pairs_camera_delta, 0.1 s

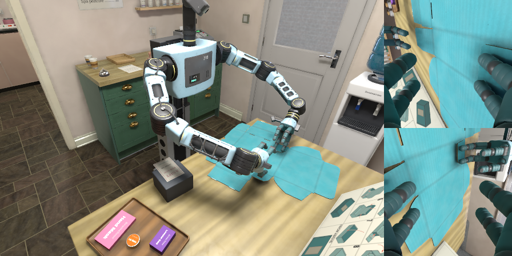R 287 123 829, 59 9 80, 35 -92 -15, 70, tips 18 -44 131, 19 43 131, -19 43 131, -19 -44 131. L 403 73 980, -53 81 -26, 34 48 81, 68, tips 19 42 131, 19 -43 131, -19 -43 131, -19 41 131. Base. Camera 663, -1 -83 -55

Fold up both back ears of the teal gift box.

R: position x=-22 y=+47 z=-8 rotation rx=+0.2 ry=-0.1 rz=+0.0 grip=+1 thumb thumb_x=+0 thumb_y=+0 thumb_z=+0 index index_x=+0 index_y=+0 index_z=+0 middle middle_x=+0 middle_y=+0 middle_z=+0 ring ring_x=+0 ring_y=+0 ring_z=+0 | L: position x=-1 y=+4 z=+2 rotation rx=-0.2 ry=+0.0 rz=+0.2 grip=+9 thumb thumb_x=+0 thumb_y=+9 thumb_z=-1 index index_x=+0 index_y=+0 index_z=+0 middle middle_x=+0 middle_y=+0 middle_z=+0 ring ring_x=+0 ring_y=+9 ring_z=-1 | base forward=+0 left=+0 turn_left=+0.0
